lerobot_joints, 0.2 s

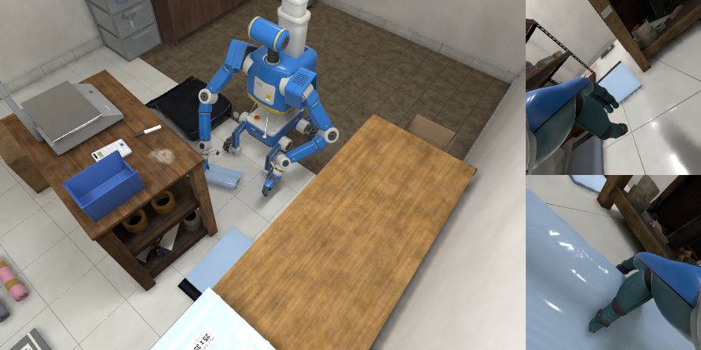R joints 37 29 -86 50 6 -12 73, 544 -175 33, 0 0 -100, 93 37 0, 96, tips 15 -12 123, 21 106 124, 4 106 125. L joints -14 40 -20 110 0 -42 45, 452 308 206, 17 1 -98, -98 -9 -17, 35, tips 15 -22 124, 21 -72 126, 4 -72 125. Torso joints 124. Base. Camera 1310 954 1967, -44 -35 -83, -64 77 1
{"right_j1.pos": 37.1, "right_j2.pos": 29.0, "right_j3.pos": -85.9, "right_j4.pos": 50.0, "right_j5.pos": 6.3, "right_j6.pos": -11.5, "right_j7.pos": 73.1, "right_grip.pos": 100, "right_thumb_x.pos": 15.1, "right_thumb_y.pos": -12.1, "right_thumb_z.pos": 123.1, "right_index_x.pos": 21.2, "right_index_y.pos": 105.7, "right_index_z.pos": 124.2, "right_middle_x.pos": 4.1, "right_middle_y.pos": 106.4, "right_middle_z.pos": 125.3, "left_j1.pos": -13.9, "left_j2.pos": 40.0, "left_j3.pos": -19.6, "left_j4.pos": 109.7, "left_j5.pos": 0.5, "left_j6.pos": -42.1, "left_j7.pos": 44.6, "left_grip.pos": 37, "left_thumb_x.pos": 15.2, "left_thumb_y.pos": -21.8, "left_thumb_z.pos": 124.5, "left_index_x.pos": 21.0, "left_index_y.pos": -71.8, "left_index_z.pos": 125.7, "left_middle_x.pos": 4.3, "left_middle_y.pos": -72.1, "left_middle_z.pos": 125.3, "t1.pos": 124.3, "forward.pos": 0.0, "left.pos": 0.0, "turn_left.pos": 0.0}

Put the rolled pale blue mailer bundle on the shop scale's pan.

{"right_j1.pos": 37.3, "right_j2.pos": 28.8, "right_j3.pos": -86.0, "right_j4.pos": 49.5, "right_j5.pos": 6.4, "right_j6.pos": -11.3, "right_j7.pos": 73.1, "right_grip.pos": 100, "right_thumb_x.pos": 15.0, "right_thumb_y.pos": -12.0, "right_thumb_z.pos": 123.1, "right_index_x.pos": 21.2, "right_index_y.pos": 105.6, "right_index_z.pos": 124.3, "right_middle_x.pos": 4.0, "right_middle_y.pos": 106.3, "right_middle_z.pos": 125.3, "left_j1.pos": -13.9, "left_j2.pos": 40.0, "left_j3.pos": -19.6, "left_j4.pos": 109.7, "left_j5.pos": 0.5, "left_j6.pos": -42.1, "left_j7.pos": 44.6, "left_grip.pos": 37, "left_thumb_x.pos": 15.3, "left_thumb_y.pos": -21.8, "left_thumb_z.pos": 124.5, "left_index_x.pos": 21.0, "left_index_y.pos": -71.9, "left_index_z.pos": 125.7, "left_middle_x.pos": 4.3, "left_middle_y.pos": -72.1, "left_middle_z.pos": 125.4, "t1.pos": 124.3, "forward.pos": -0.1, "left.pos": -0.1, "turn_left.pos": 0.0}
